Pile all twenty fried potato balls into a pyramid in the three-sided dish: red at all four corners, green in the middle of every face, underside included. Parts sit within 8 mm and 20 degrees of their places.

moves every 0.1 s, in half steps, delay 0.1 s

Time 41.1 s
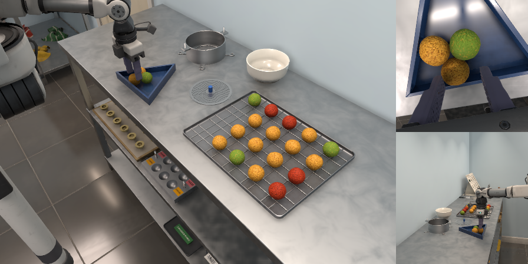C544 R440648478500600500563500422047e351576464

R568480422500500500510
R575494416
R574498414
R576498412
R576498412
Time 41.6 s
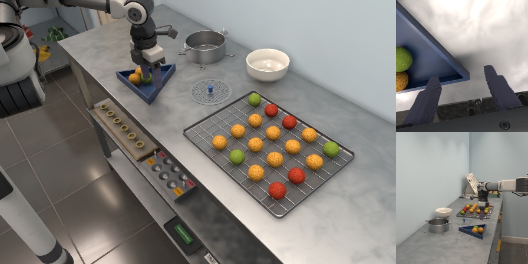C544 R459645456500600500563500422057e371573472

R574498414
R574498414
R574498414
R574498414
R574498414500500498500
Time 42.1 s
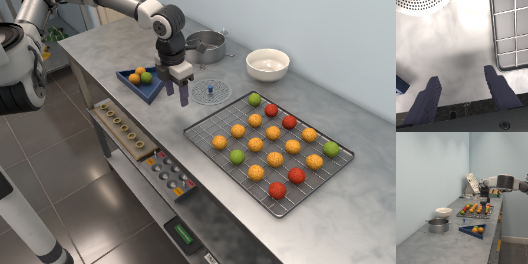C544 R477645435499600500563501422057e395572476

R574498414
R574500414
R574502414
R566506423
R555512436
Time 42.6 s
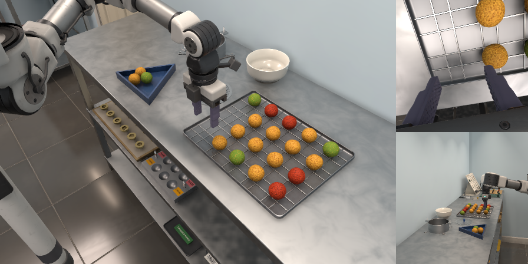C544 R498645410499600500563501422057e431572470

R537518456
R521520476
R510512489
hold
hold
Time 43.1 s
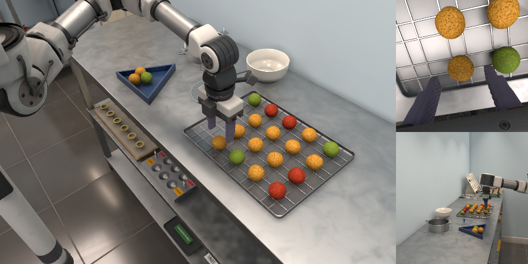C544 R503649404500600500563500422057e440574466

hold
hold
R498512500
R496526501
R496536501
R498538500500500500483
